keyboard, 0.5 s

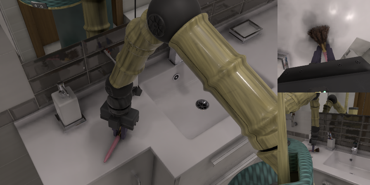R -58 817 513, -3 100 -8, 91 0 -42, 17. Camera 833, 0 76 64, 100 0 0

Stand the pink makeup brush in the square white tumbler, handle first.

> d3 r16 w3 i3 q3 j2 x17
